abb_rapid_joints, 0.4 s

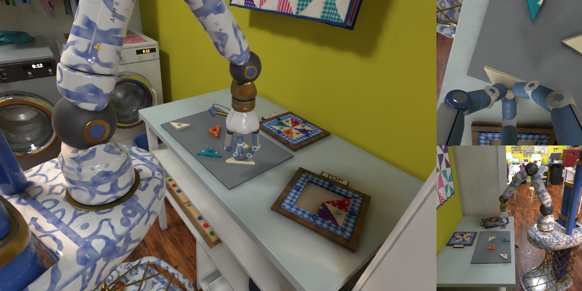R joints 13 18 -20 127 11 33 -15, 371 -190 82, 4 -4 -100, 90 -44 5, 9, tips 0 -12 146, 12 7 146, -11 6 146. Torso joints 505. Base. Camera -168 -445 520, 70 43 -57, 55 -83 4
MoveAbsJ [13.0,18.2,-20.1,127.5,10.5,32.8,-14.8], vmax, fine, tool0;
g_MoveTo 9.3;
Set_thumb [0.0,-12.0,146.1];
Set_index [11.9,6.6,146.1];
Set_middle [-10.7,6.2,146.1];
Set_torso [504.6];
Set_base [0.0,0.0,0.0];

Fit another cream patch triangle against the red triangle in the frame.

MoveAbsJ [18.0,18.3,-21.5,130.8,6.0,6.6,-22.7], vmax, fine, tool0;
g_MoveTo 0.0;
Set_thumb [0.0,-7.0,144.0];
Set_index [6.0,3.7,142.9];
Set_middle [-4.7,3.0,142.9];
